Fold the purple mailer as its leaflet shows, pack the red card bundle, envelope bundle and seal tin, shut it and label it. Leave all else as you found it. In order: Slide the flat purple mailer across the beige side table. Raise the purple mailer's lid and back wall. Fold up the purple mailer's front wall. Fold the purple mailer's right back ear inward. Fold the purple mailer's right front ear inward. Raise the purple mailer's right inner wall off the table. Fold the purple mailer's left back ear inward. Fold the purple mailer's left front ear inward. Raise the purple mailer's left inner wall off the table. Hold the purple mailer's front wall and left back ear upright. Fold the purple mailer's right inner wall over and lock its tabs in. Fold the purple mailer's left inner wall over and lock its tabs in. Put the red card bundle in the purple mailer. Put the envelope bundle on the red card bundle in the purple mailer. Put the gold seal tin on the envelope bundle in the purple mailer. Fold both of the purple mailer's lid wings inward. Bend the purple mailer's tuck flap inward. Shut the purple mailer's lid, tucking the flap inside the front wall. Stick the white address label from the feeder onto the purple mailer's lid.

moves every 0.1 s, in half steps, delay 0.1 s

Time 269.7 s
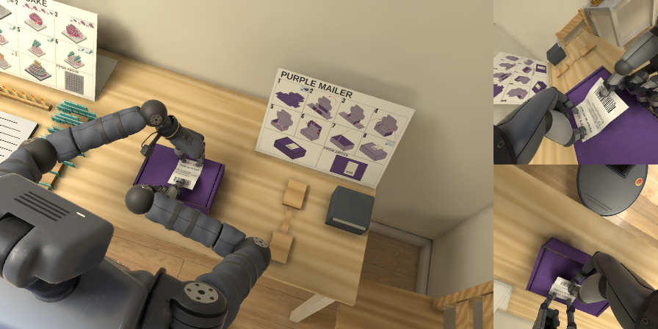C565 R476795371544538581481592467000t515537625i517549625m506545566r490542559l479541553e526766312 L482798392500600500404500528017t515476624i515431625m506457574r490460566l479461559e388754369

Rt500496500i499503501 Lt500499500i500499500
Rt500496500i499504501
Ri498511501m500499504r500499503l500499502
Rt500501500i499511500m500499505r500498503l500500503
Ri498513499m500500506r500498504 Lt500498500i500498501
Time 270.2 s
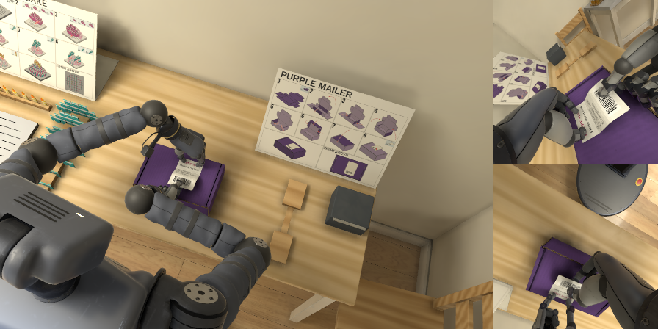C565 R476795370544538581482592467002t515532625i516555626m507544568r490541561l479541555e526766312 L482798392500600500404500528018t515477624i515432625m506457574r490460566l479461559e388754369

Rt500502500i499509497m500500504r500499503l500500502
Rt500499500i499508498
R498500497t500499500m500500502r500500502l500500502 Lt500498500
R495498487i500501500l500500501
R489496469i500499500l500499501
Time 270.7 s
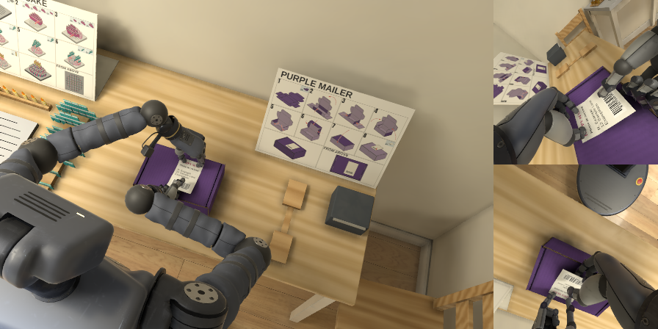C565 R476795371545538581482593467007t515533625i515567624m507544574r491539565l478541558e526766312 L482798392500600500404500528017t515476625i516431626m506457574r490460566l479461559e388754369

R488494454i500497501r500501501l500498502 Li499499500
R500492452500506500500i500495500
R524490461499514498500i500494501 L497508499
R556488473500522500500 L496508493i499499500
R583486481502528503500t500493500i500503500 L493508483t499501499
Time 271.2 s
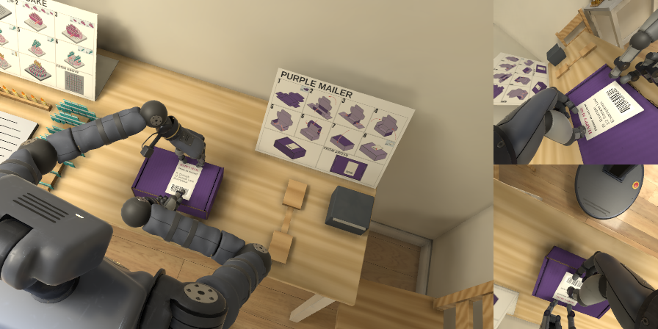C565 R478793360550538578480593468005t515533625i515563626m507544574r491540566l478539560e527768309 L482798391501600500404500528015t515474624i515430625m506457574r490460566l479461559e388754369

R609476489504528511500t500492500i500507500 L489510465
R624466499507526521500t500497500i500502500 L483510450t501502500
R636456508510524529500t500493500i500507500 L482510444
R639452514511520533500t500497500i500503500 L483510445
R619458516510516529500t500490500i500511500 L481510446
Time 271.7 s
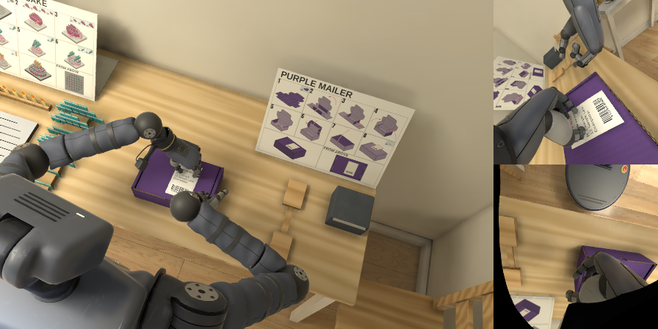C565 R509784359560544567457588480017t515525625i515569626m507544574r491540566l478539560e548761295 L480799381501600500404501528017t513475624i514430625m506457574r490460566l479461559e383757366

R588468513507512521500t500485500i500514500e552454438 L480512445i501500501
R545482507504506511500t500487500 L482510453t502500501
R513494502502502503500 L486506467i501501500
L490490483
R499502503 L493470495t500503500i500498500
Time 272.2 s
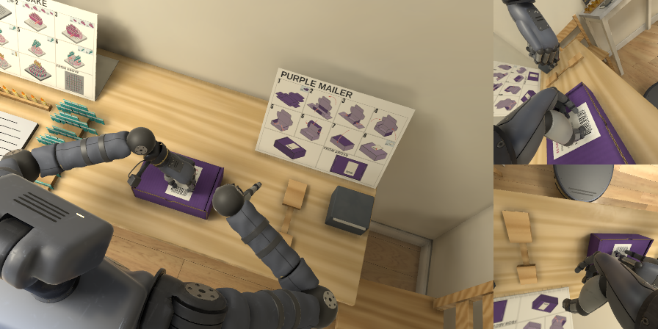C565 R525779361558549565444582487039t515509625i515584626m507544574r491540566l478539560e561751281 L476798370500600500404500528017t515476625i515431626m506457574r490460566l479461559e377760363

L490448503500498500500i500498500
L477442508500496500500i500497500
L439440525500488500500t500506500i500494500
L395440546500478500500t500503500i500497500e401460503
L358442562498470501500t500509500i500492500
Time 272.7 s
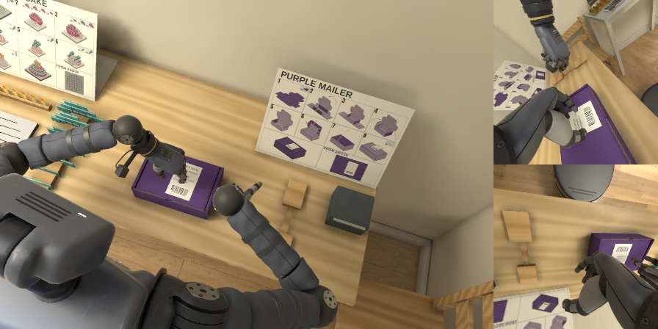C565 R525779361558549565444582488040t515509625i515584626m507544574r491540566l478539560e561751281 L464784375500600501402500519026t515481625i515425626m506456574r490460566l479461559e365753366

L343446568498468501500t500502500i500498500
L350454564500470500500t500509500i500491500
L374462553500474500500t500502500i500498500
L418476535499484503500t500510500i500491500
L460488518499492503500
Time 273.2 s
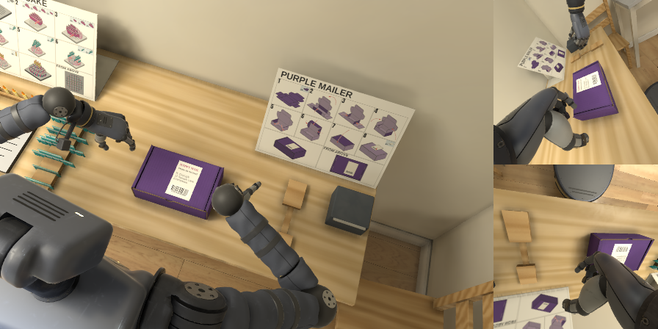C565 R524779361558549565445582487040t515509625i515584626m507544574r491540566l478539560e561751281 L429772390501600500400501495038t515490625i515416626m506456574r490460566l479461559e335740357

L486498508
hold
L500500500500500500500
L502500499
hold
hold
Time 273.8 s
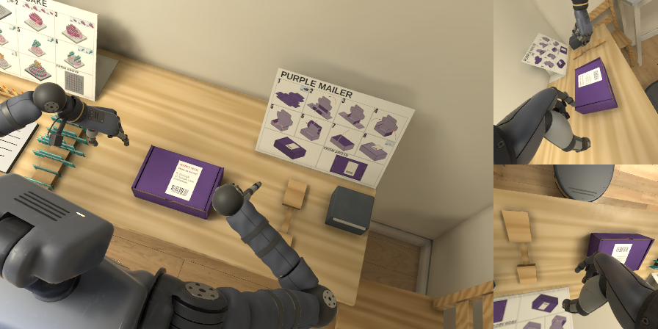C565 R525779361558549565445582487040t515509625i515584626m507544574r491540566l478539560e561751281 L427772391500600500400500494047t515496625i515411626m506456574r490460566l479461559e334739356

hold
hold
hold
R500502500
hold
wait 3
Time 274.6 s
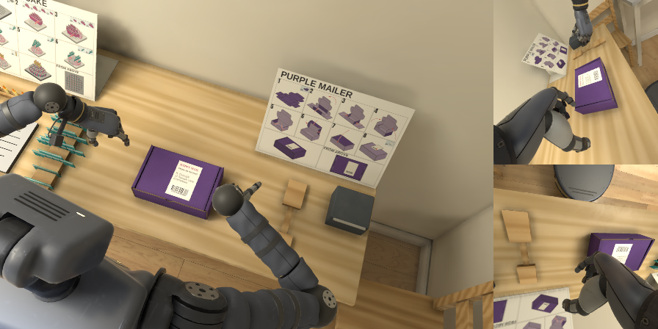C565 R525780361558549565445582487040t515509625i515584626m507544574r491540566l478539560e561751281 L427772391500600500400500494047t515496625i515411626m506456574r490460566l479461559e334739356

hold
hold
hold
hold
hold
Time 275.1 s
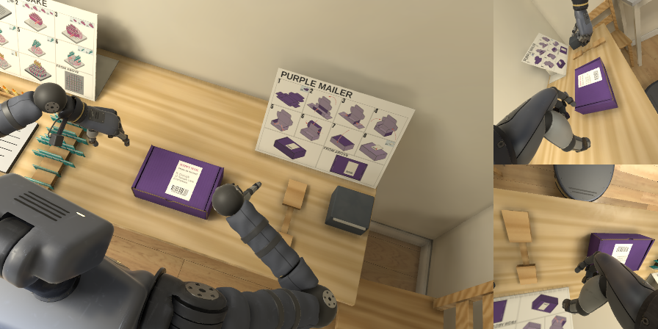C565 R525780361558549565445582487040t515509625i515584626m507544574r491540566l478539560e561751281 L427772391500600500400500494047t515496625i515411626m506456574r490460566l479461559e334739356

done
